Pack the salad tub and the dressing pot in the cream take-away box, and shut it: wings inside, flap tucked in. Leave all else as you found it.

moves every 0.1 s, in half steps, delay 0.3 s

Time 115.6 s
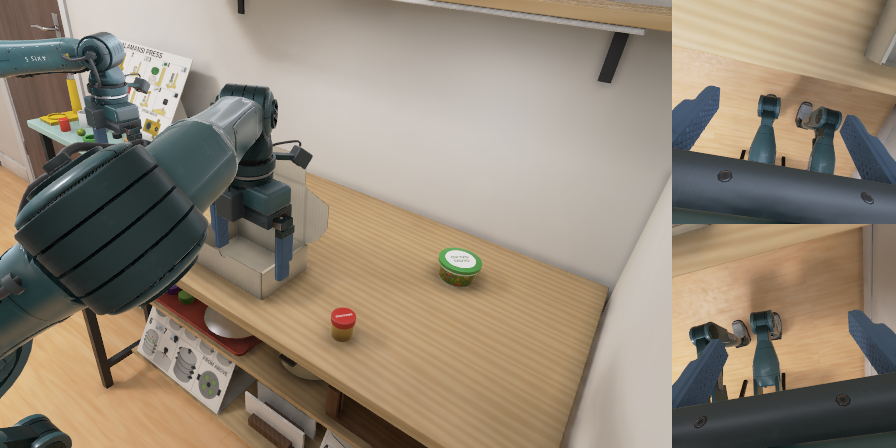C531 R477596384500600500582499442110e471537310 L399599464501600500581500441110e325557463

hold
R510484513508512491500
R524458529519530477500
R535438542528542466500
R539432543531546463500e477476500
R540432545532548461500e490488507
R540432542532548461500e499496516
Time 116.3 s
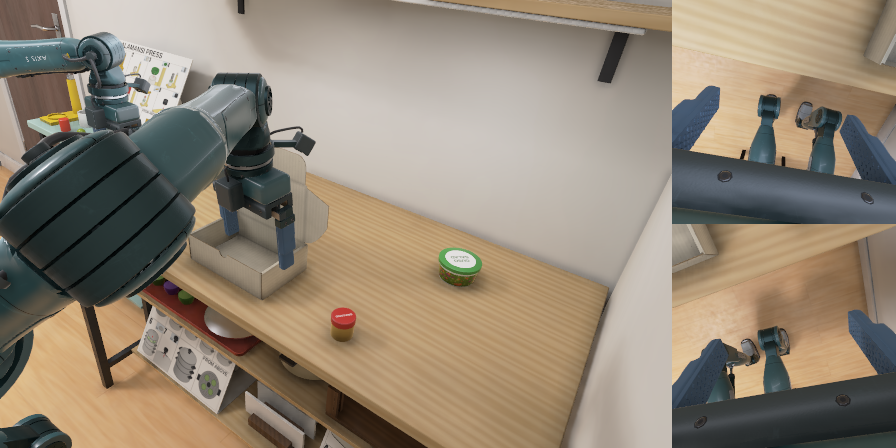C531 R480591388511599508573497431110e469535309 L399599464501600500581500441110e325557463

R527448532522534471500e502498516
R513476515513516487500
hold
hold
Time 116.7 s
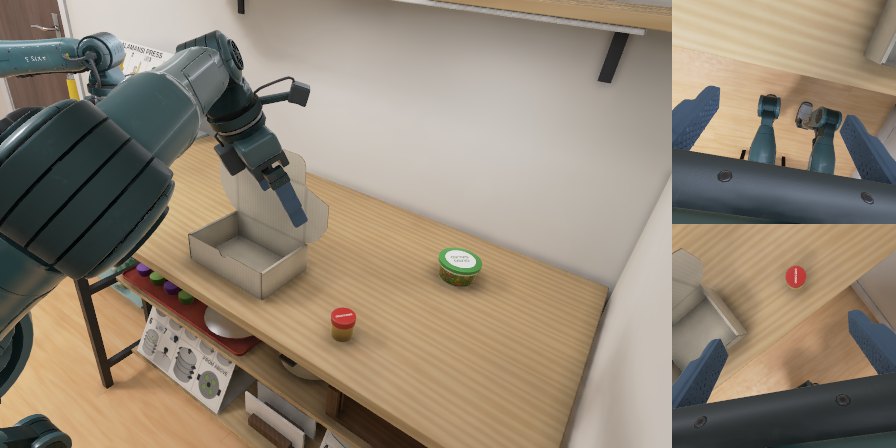C531 R488577397542589520545499411110e466532311 L399599464501600500581500441110e325557463

hold
R500500500
R504498496500502500500
R508496489
R514494480499504499500
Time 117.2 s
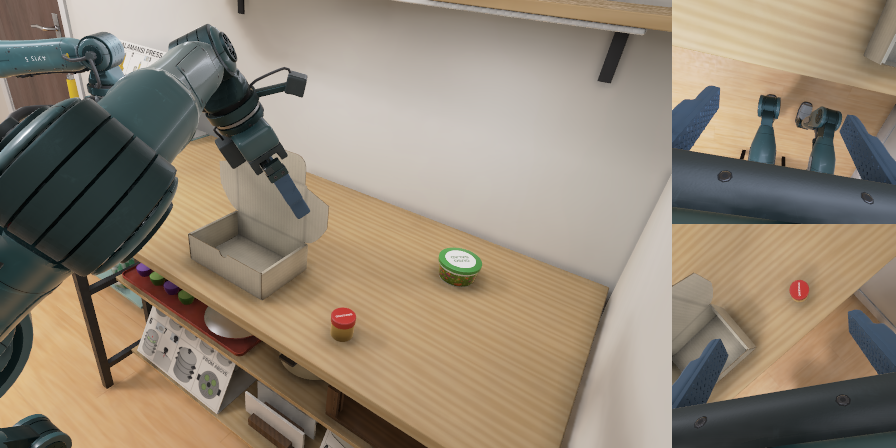C531 R489575398545587521542501409110e466532312 L399599464501600500581500441110e325557463

R519494471499506499500e495502479
R525492463500508500500e494502472
R530492454501510499500e495506465
R535492447501512499500e495510459
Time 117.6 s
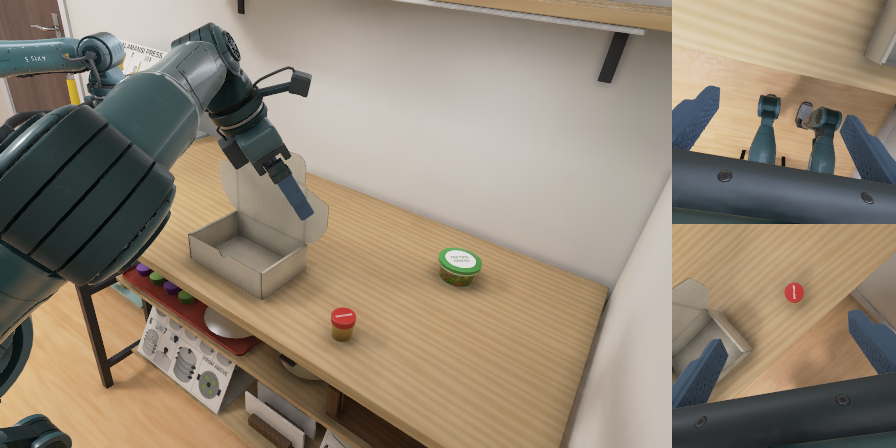C531 R491574395546586520540500408110e467532310 L399599464501600500581500441110e325557463

R534494441501512501500e495512456
R534496436500512503500e494516452
R536500429500512503500e494520449
R534506425501514504500e494526446
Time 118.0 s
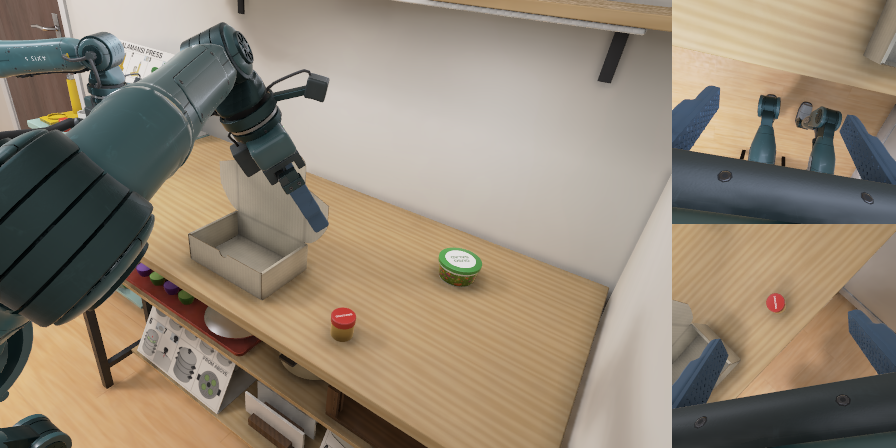C531 R498573386548586517533501406110e465534303 L399599464501600500581500441110e324557463

R533510423502514507500e495532445
R527518423503512508500e496538446
R524526426502510510500e498544448
R519532429502508513500e501548450
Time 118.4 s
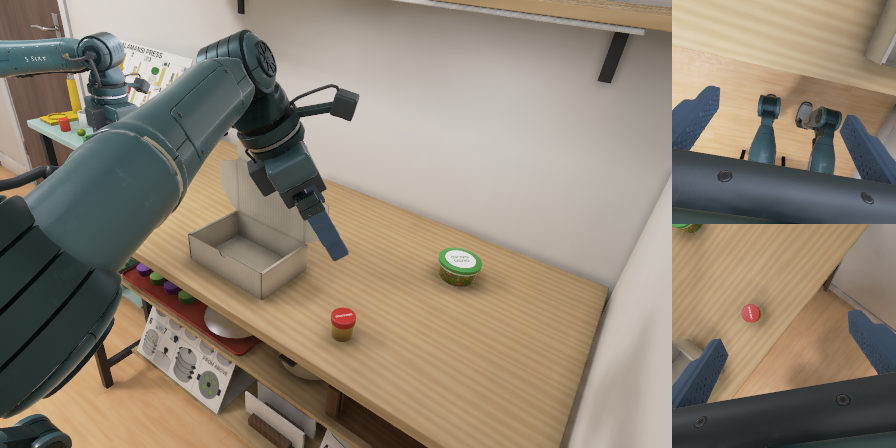C531 R505573371547587514524503403110e464538292 L399599464501600500581500441110e324557463

R515540436503506514500e502554455
R510546446504504515500e505558460
R505552457503500517500
R500556469505498518500
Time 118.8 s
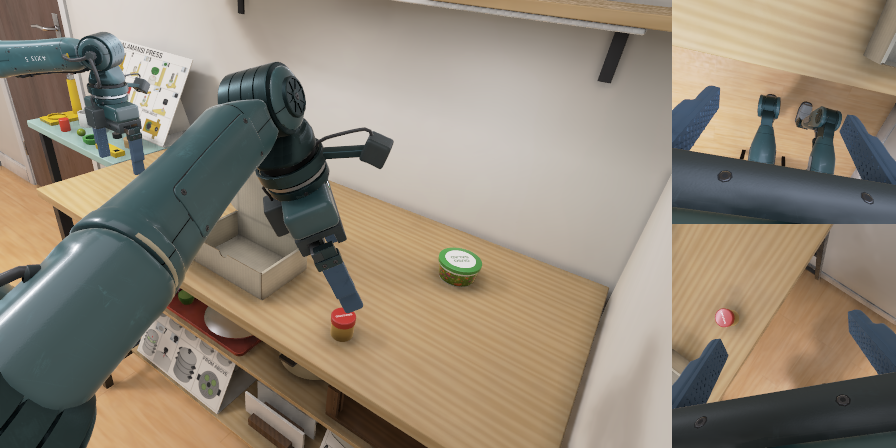C531 R509578356540591514518507402110e464547281 L399599464501600500581500441110e324557463

R495558482506496520500e515568481
R494558497507496518500e520568491
R492556511509494520500e523566500
R488552524510492518500e523562505
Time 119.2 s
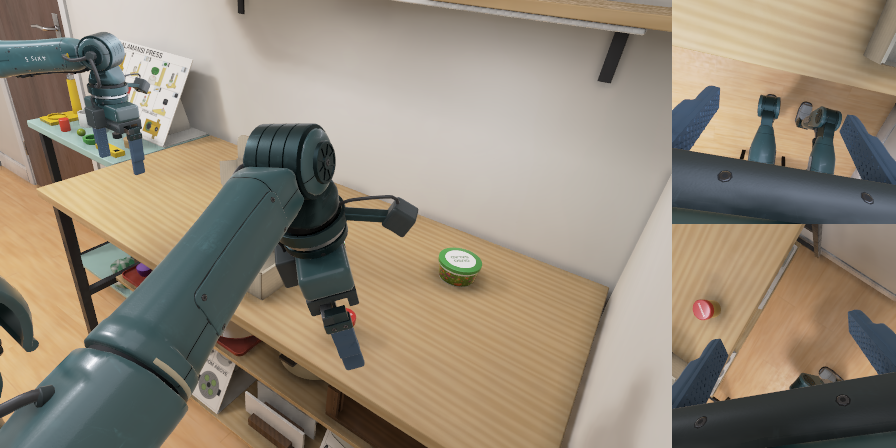C531 R510589348529594517517513402110e465560274 L399599464501600500581500441110e324557463

R485546536509492517500e529554519
R482542544507490515500e532552525
R478536551506488514500e532544531
R475528557506486511500e532532536
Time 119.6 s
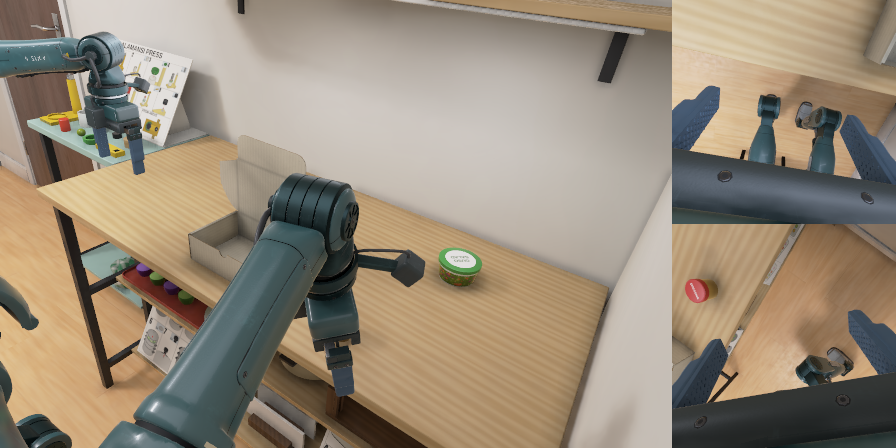C531 R508600351515596525520522404110e470574273 L399599464501600500581500441110e324557463

R473522560504484510500
R473516563502482507500
R471510561499482504500e530510549 Le500502500
R471504558499484501500e525498549
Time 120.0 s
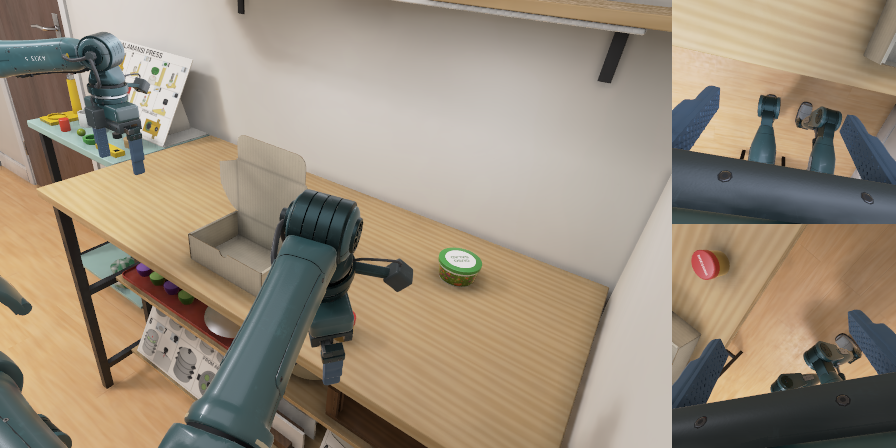C531 R504607362504595530526528408110e476583279 L399599464501600500581500441110e324557463

R471496558497482497500e523486548 Le500500500
R471494556496482496500e521482551
R477492544494484494500e516478544
R478490537493486493500e513474541
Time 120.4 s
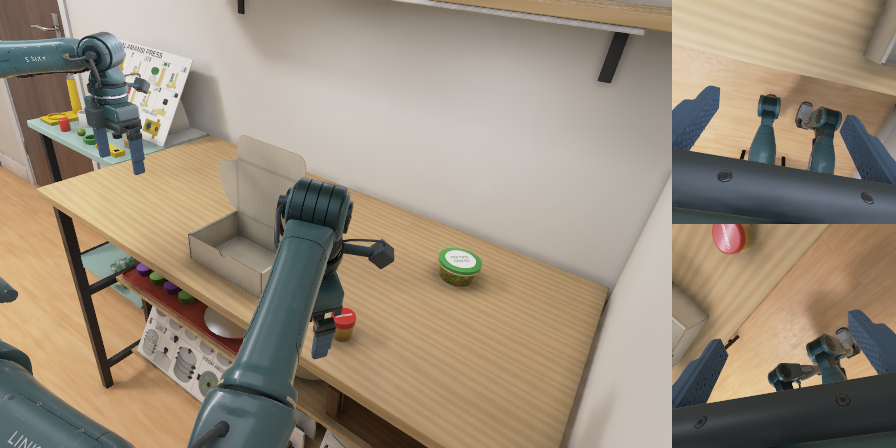C531 R498609374497596529536528411110e482586289 L399599464501600500581500441110e325558463

R482488533491488492500e510468538
R486486528491490489500e508466535
R488484524491492489500e505464530
R490484519493492487500e502466527
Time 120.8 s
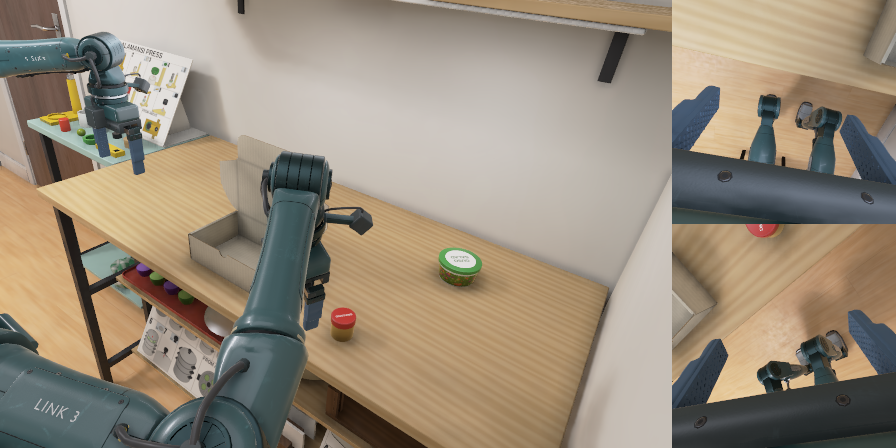C531 R493607383499597524547522415110e486581298 L399599464501600500581500441110e325557463

R495484514494494489500e500470523
R497484511494496489500e499470518
R497484509493498490500e497468517
R499486507493498490500e496470513
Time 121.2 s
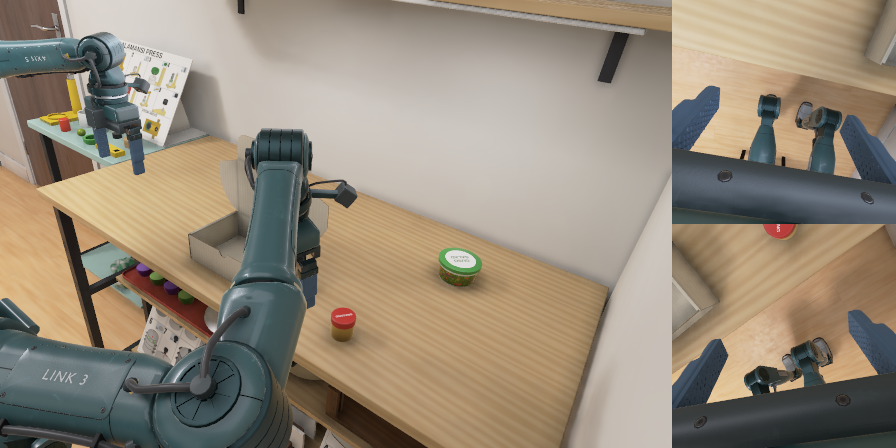C531 R491604388506598519554512417110e487574305 L399599464501600500581500441110e325557463

R500488503494498492500e496476510
R500490503496498493500e496480507
R501492501497500494500e496484504
R501494501499500496500e497488503
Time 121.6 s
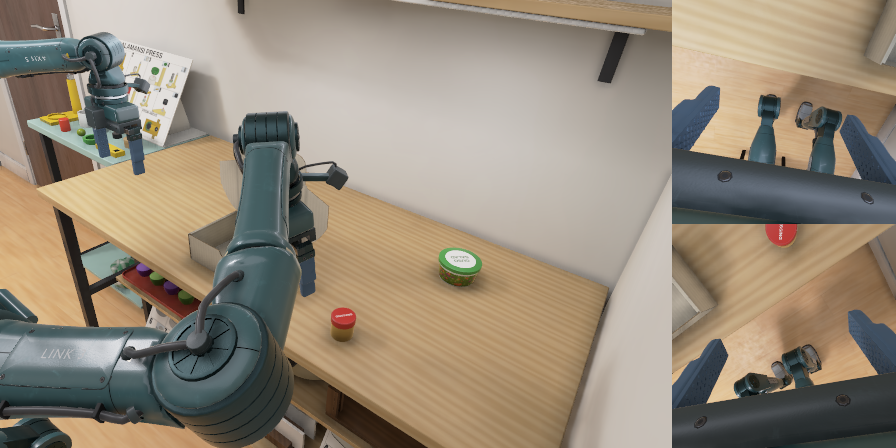C531 R490601389513598514556504417110e487568309 L399599464501600500581500441110e325557463

R501494501
R500498500499500499500
hold
hold
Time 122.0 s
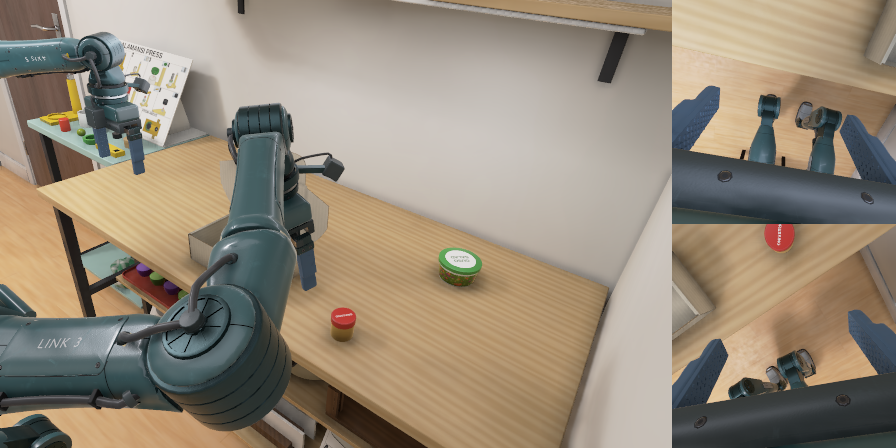C531 R491599390517598512556501417110e486564310 L399599464501600500581500441110e325557463

L501500493500502500491
L509504459504512496500
L519508423508522491488
L523510402510528490500
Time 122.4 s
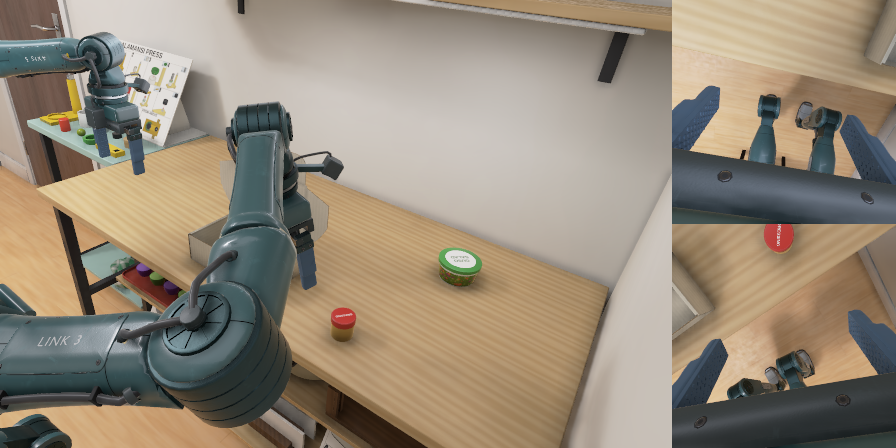C531 R491599390517598512556500417110e486564310 L399599464501600500581500441109e325557463

L524510401508530489491
L524510401508530489500
L522510399508530489491e531484488
L524510398510530490500e538478484
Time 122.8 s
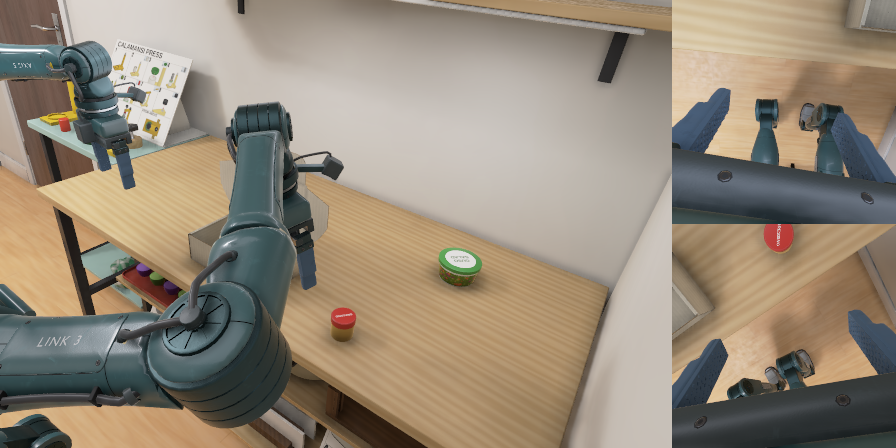C531 R491599390517598512556500417110e486564310 L402601449507600505570499429088e326557463

L521510406508528491500e542480482
L513506440504518493500
L505502477
hold
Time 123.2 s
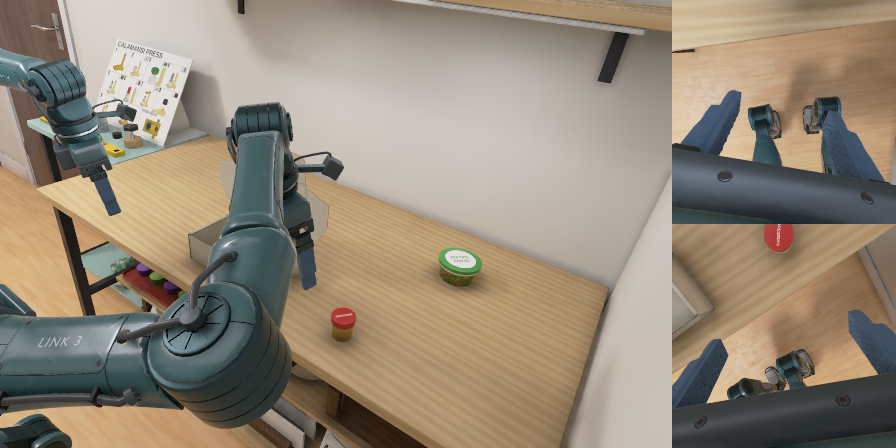C531 R491599390517598511556500417110e486564310 L407603428516598510553500415075e332553460

L501500501499500501500
hold
L499500501
hold
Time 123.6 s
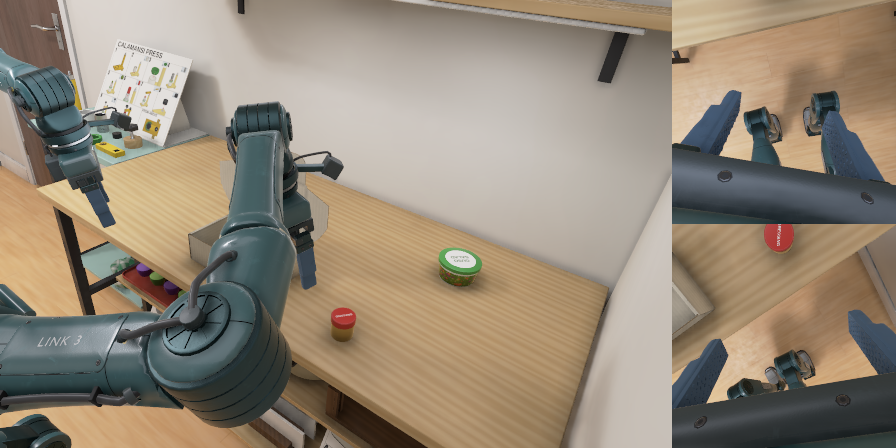C531 R491599390517598512556500417110e486564310 L408604423519598510549500413075e335552459

B503497500
B509491500
B517484500
B524477500
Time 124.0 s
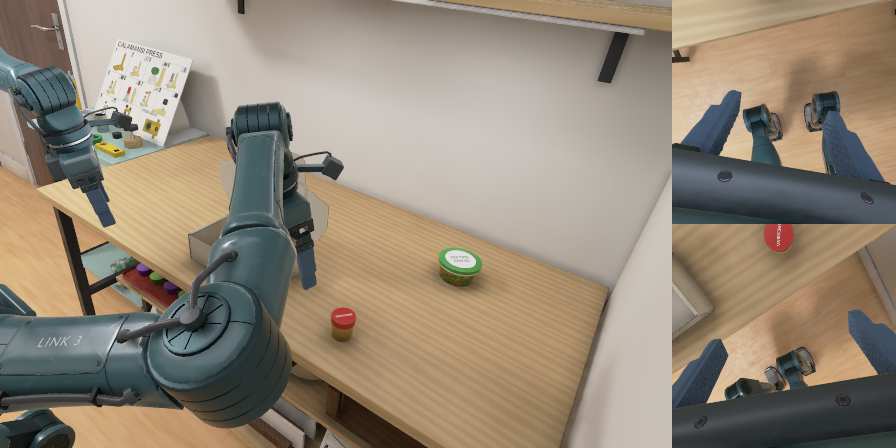C531 R491599390517598512556500417110e486564310 L408603423518598510549500413075e335552459

B529472500
B533468500
B536466500
B538464500
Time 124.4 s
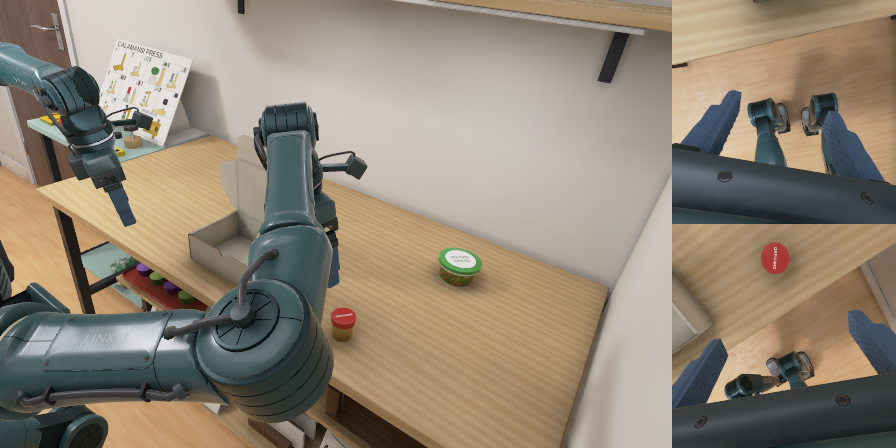C531 R501599391517598512556500417110e494564312 L418603425518598510549500413075e344552461

B538464500
B536465500
B534467501
B530471501
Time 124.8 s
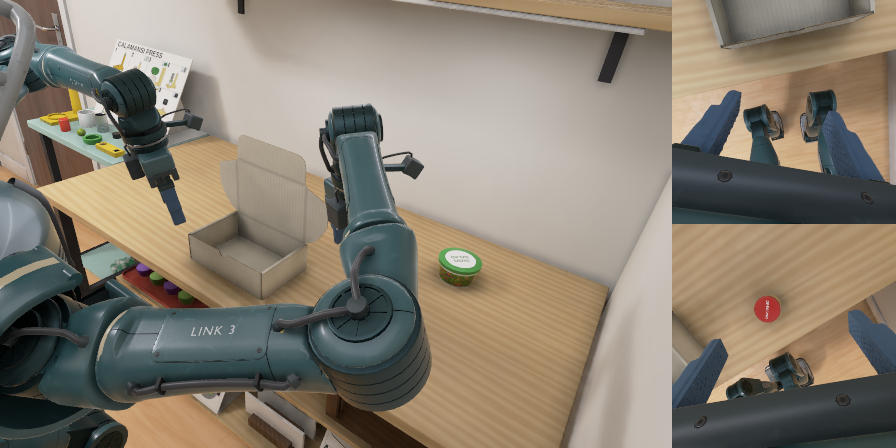C531 R521599395517598512556500417110e514564315 L439603429518598510549500413075e363552464

B525476500
B519482500
B512488500
B506494500
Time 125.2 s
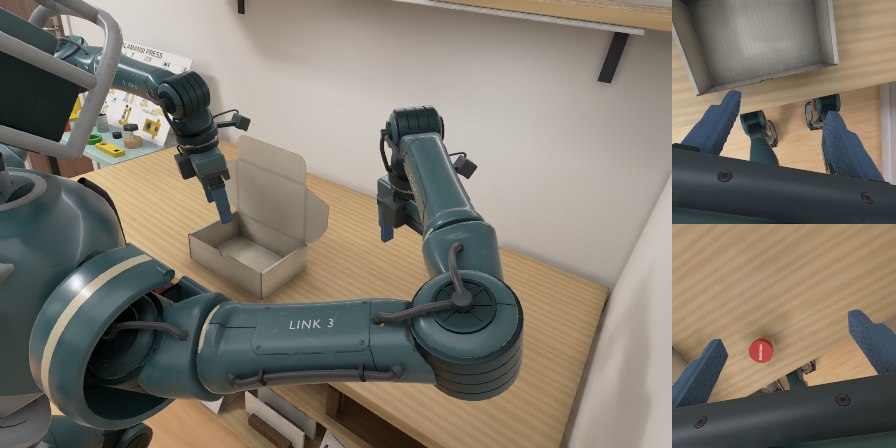C531 R540599399517598512556500417110e533564319 L458604432518598510549500413075e383552468

hold
hold
L500500500
hold
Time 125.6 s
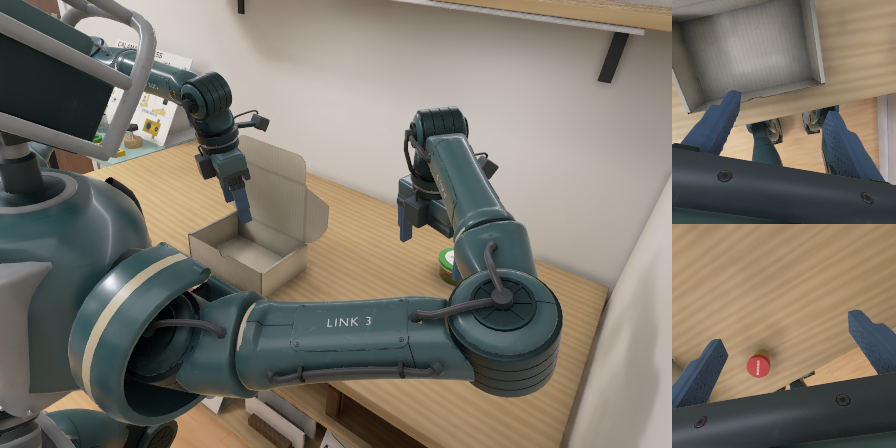C531 R546599400517598512556500417110e541564320 L464604433518598510549500413075e391552469

hold
R520518531504494496500 L535518478503518491500
R541536559508488489500 L571536458507536484500
R553548574511484486500 L592548445507546482500
R553546574511484486500 L592546445505546480500
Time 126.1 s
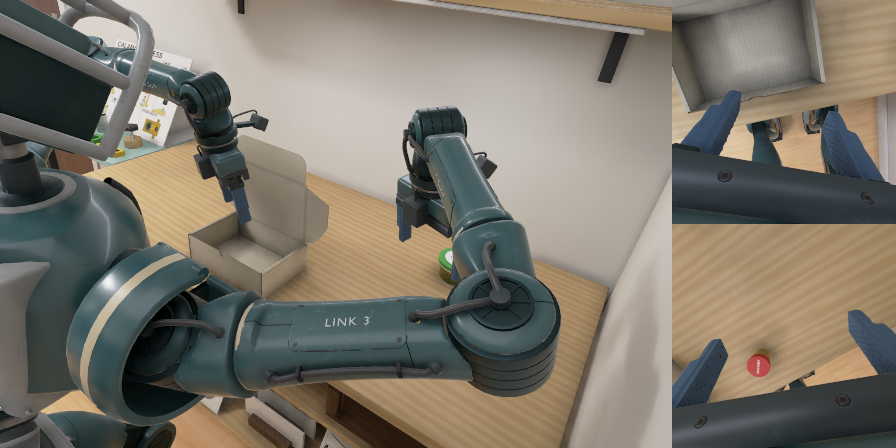C531 R546599400517598512556500417110e541564320 L463603433518598510549500413075e391552469

R551544574511484486500 L588546443504546479500e565530485
R549544576512484484500 L590546442504546479500
R551544574514482486500 L590544442501546479500
R551544574514482486500e502512544 L588544441500546477500
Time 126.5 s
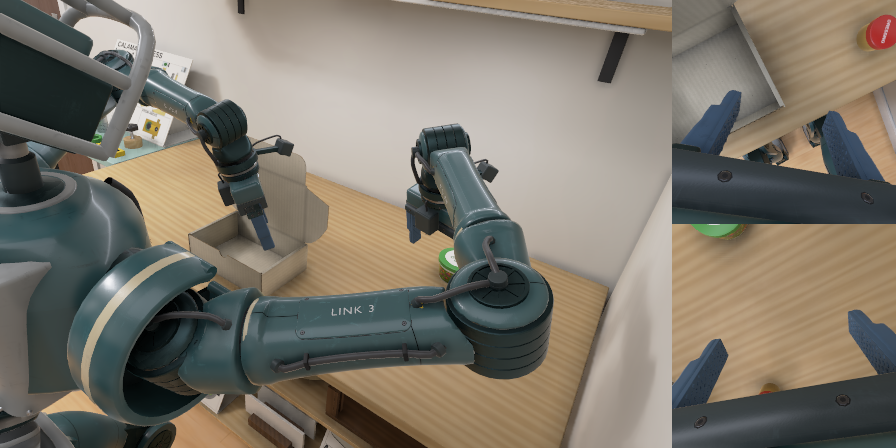C531 R555607413523595520564500423110e543566328 L480612423532595507522499403075e404558467

R551544577513484487500 L588544441497546477500
R549542576514484486500 L583542444495544479500
R549542576515484487500 L553528465497528486500
R546538570514484488500 L521510487
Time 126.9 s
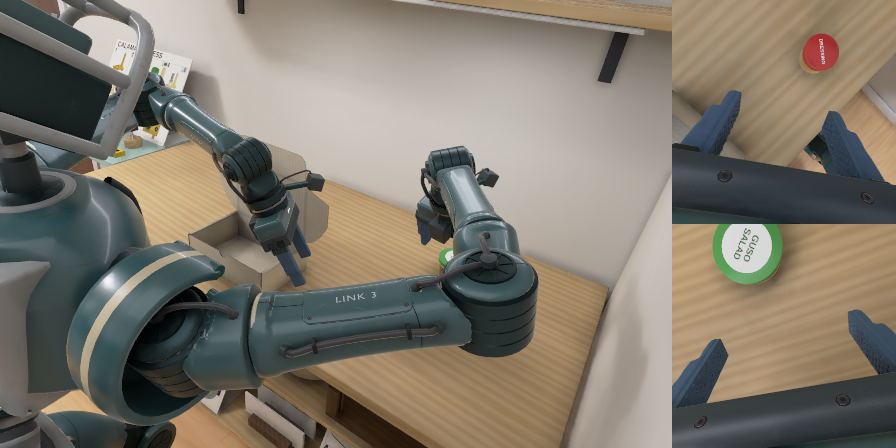C531 R565616429528591531573500432110e544568337 L498621411546589495490500401075e417566464

R530524546510490493500
hold
hold
hold
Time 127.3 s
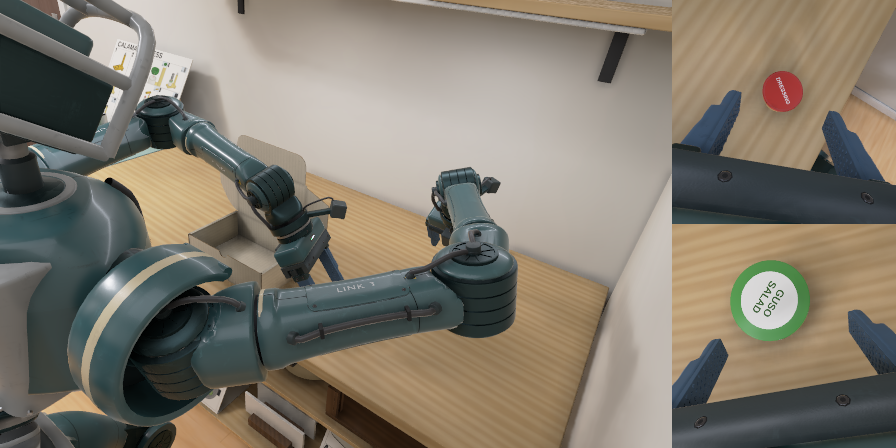C531 R575625444531585542580500440110e544573347 L509627403552584483470500405075e424574461

R502524521 L518528495
R505548541 L537556491
R512562545 L542568488
R519554532500500497478 L537558491501500499465
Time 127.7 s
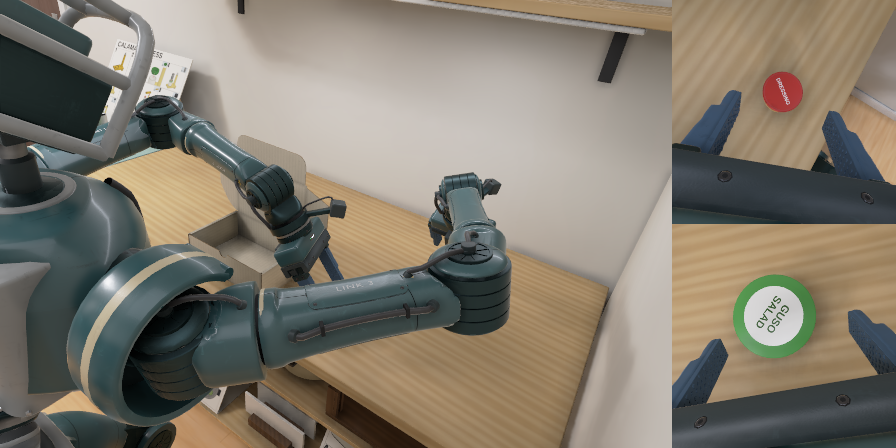C531 R576626447532584544581500441110e544574349 L509626403552584483470500405075e424574461

R516538521 L525544491
R510526513 L517528494
R504512507 L508514497
hold
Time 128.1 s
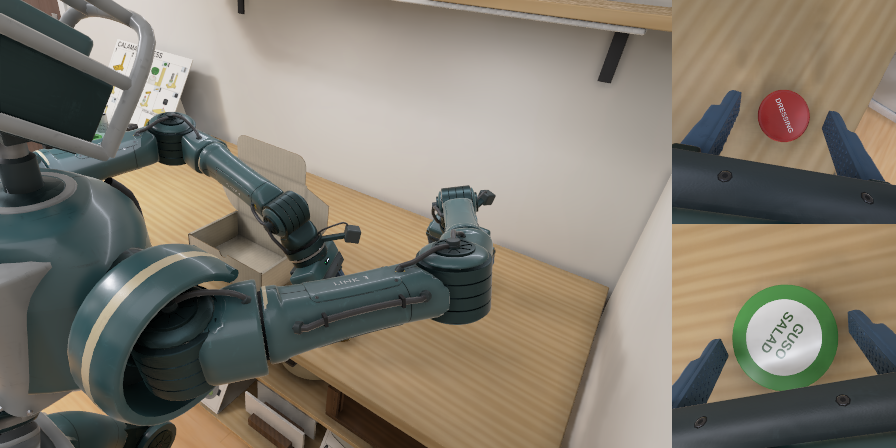C531 R578637455532584544581500441106e542580358 L517638401552584483470500405074e430581456

hold
R500508500499500501495
hold
R500504500 L500498500500500500495
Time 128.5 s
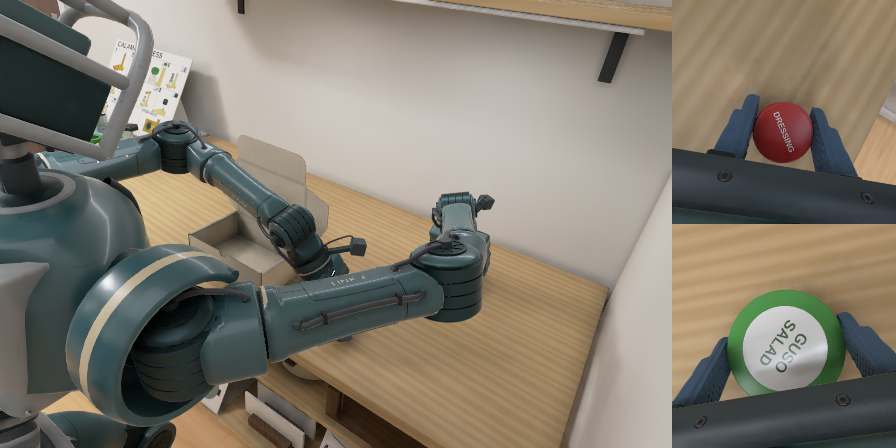C531 R580639456532584545581500441092e541582360 L519642400552584484470500405045e432584455

R500496500 L501488501
R499480499 L500472500
R494442494 L494438497
R486410489 L486412495
R466412484500504500500e502452472 L469414509500492500500
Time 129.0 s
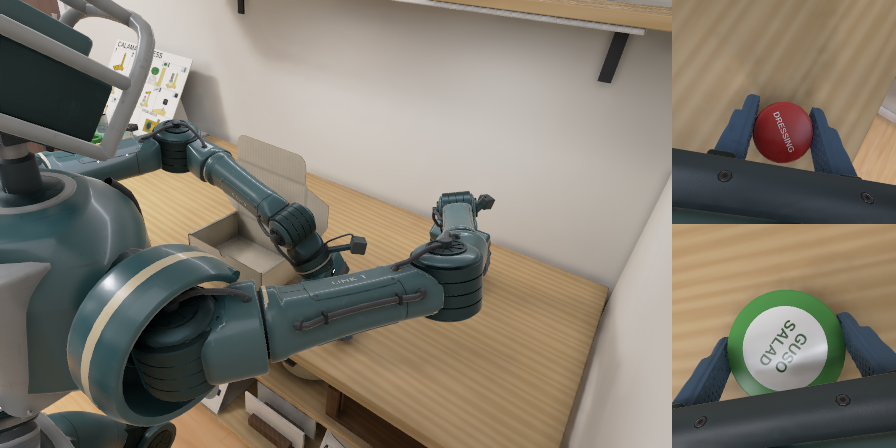C531 R580639456532584544581500441092e541582361 L519641401552584484470500405044e432583455

R443440481500508500500e501454467 L450438529499484501500
R418468479500510500500 L429462551499476501500
R399486475499514501500 L416478564500472500500
R392494473500514503500 L409486571500470500500
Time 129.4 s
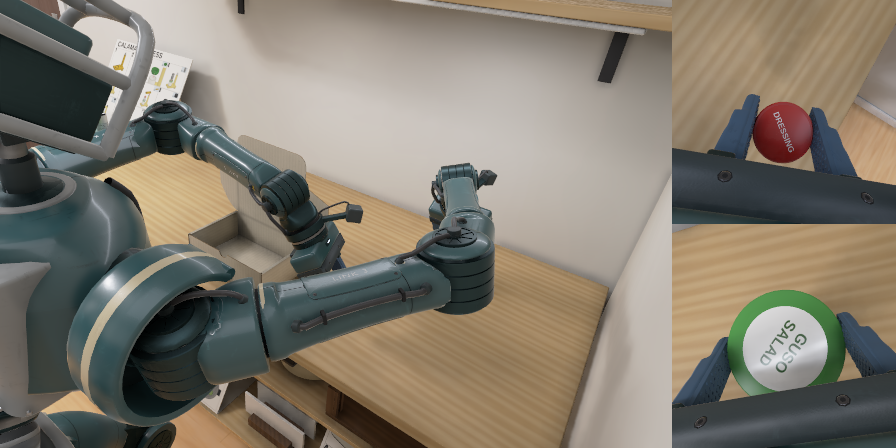C531 R575624454533584544580500440092e542575357 L515625401553584486473500404044e429575456

R393496472500514503500 L409490574499470501500
R396498466499516501500 L411490572500470503500
R400498459499516501500 L409490571501470501500e407480533
R406496448500514500500 L408488572501470501500e401480527
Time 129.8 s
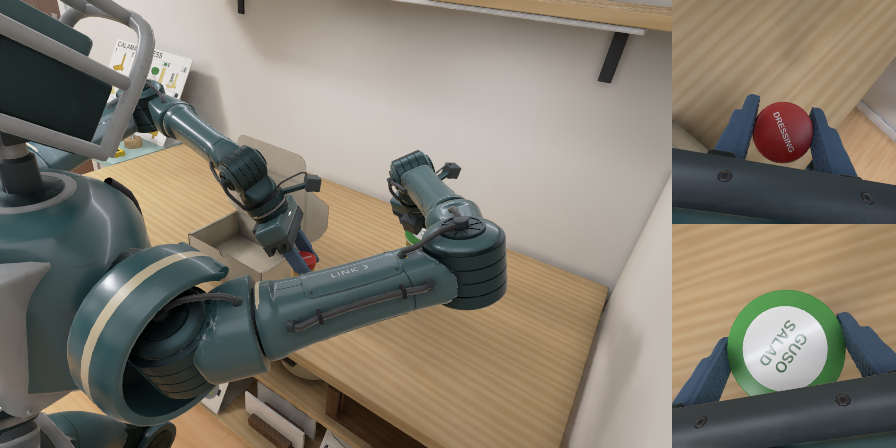C531 R555620448537584541574500433092e542568351 L498620415555583496493500400044e414568466

R413496438500514500500 L408488572499470501500
R420496428499516501500e497480483 L409488571499470501500
R424496423499516501500e496478485 L408488572500470500500
R424496429499516501500 L408488572501470501500
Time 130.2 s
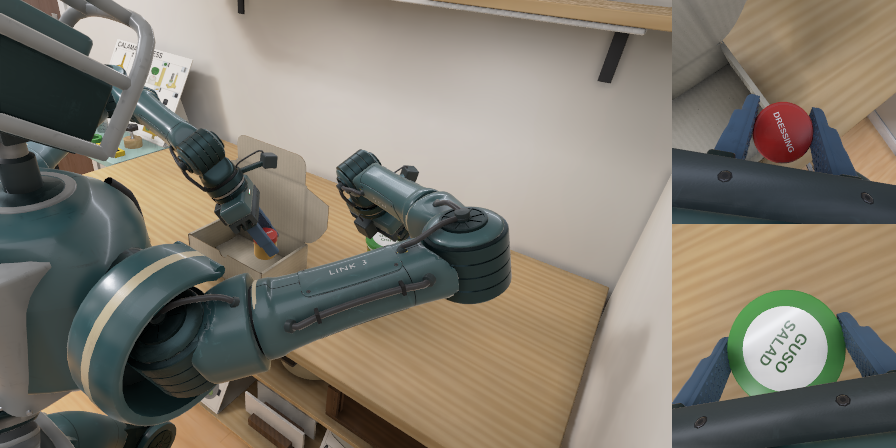C531 R535620439541583537567500425092e541564350 L479618430554584508514500401044e395565473

R423496442497516500500 L408488572500470503500
R420496470497516500500 L406490571500468503500
R418496496499516501500 L405488572500468500500
R414496525499516501500 L408488572500470500500
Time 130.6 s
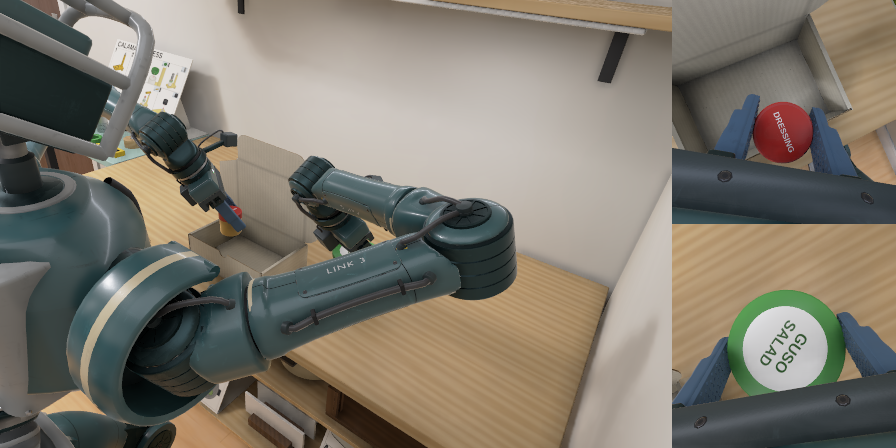C531 R519619424544584532558501418092e541560347 L460615444552583519534500406044e372565476

R413496547500514500500e441474610 L408488572499470501500e392524462
R412496559499514499500 L406488571500470503500e397522456
R413494564500514500500 L405488569500470500500
R412494565500514500500 L406488571500470500500
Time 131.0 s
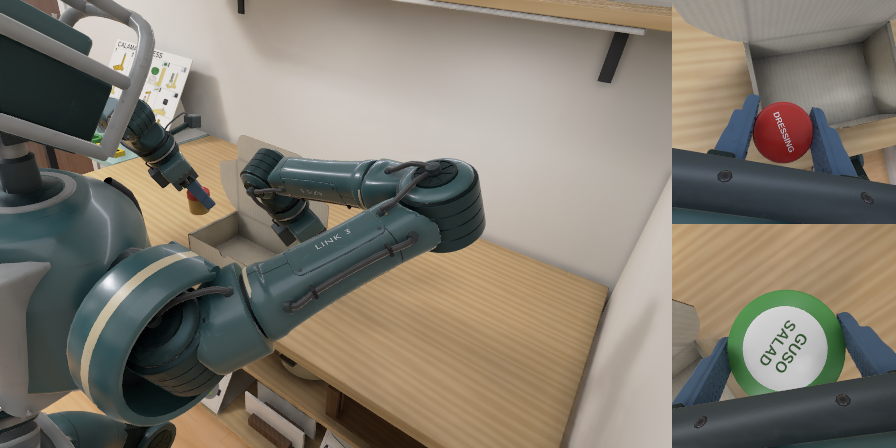C531 R502618424547584526548500412092e535556360 L441612459546584529554500416044e348570472

R411494566503514500500 L406488571501470501500
R411494566501514499500 L406488571501470501500
R419494561501514499500 L412488565500472500500
R448498539 L443492542499482501500
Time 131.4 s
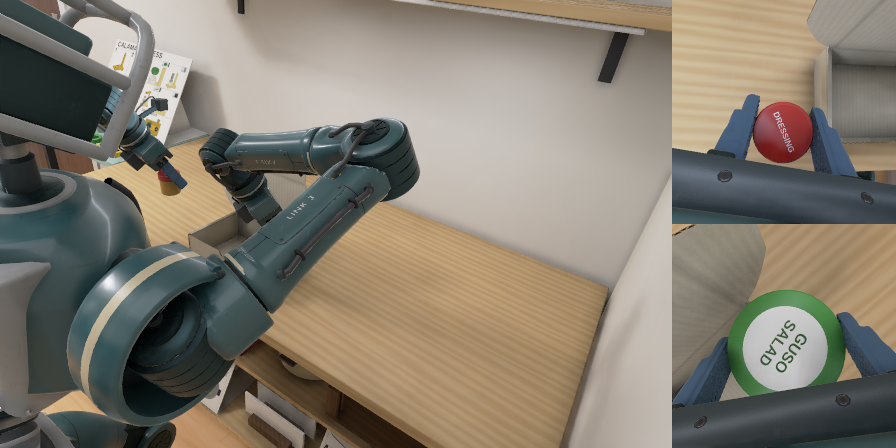C531 R484617437550584521539499408092e519553382 L421610474539584538571499429044e328576462

R480498514501502501500
L500500500501498501500
hold
L500500500
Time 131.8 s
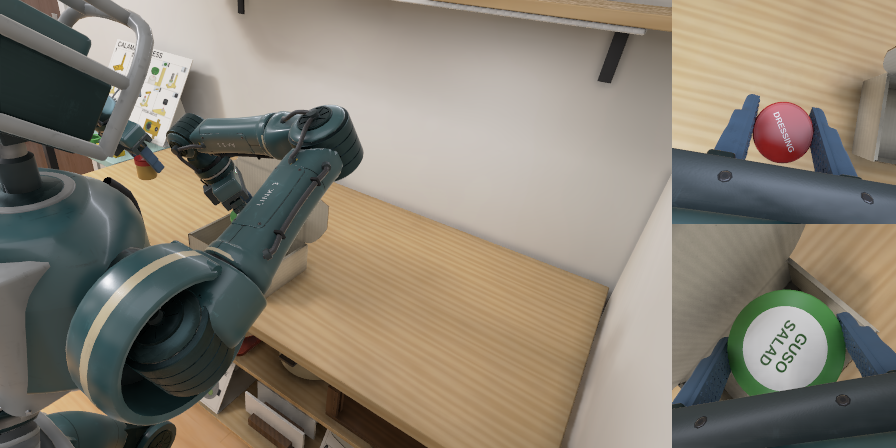C531 R470617447552584517531499405092e503554396 L406608485532584544581499441044e317583453

R501506501
R506534511
R510566521
R510582518
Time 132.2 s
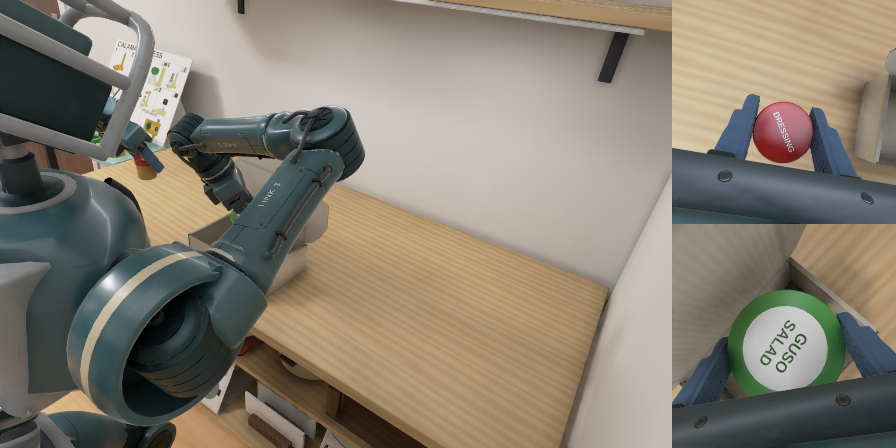C531 R470617447552584517532500405092e503555396 L407608485532584544581500442044e317583453

R507578510
R500566503
R500550500500500500511
R500532500
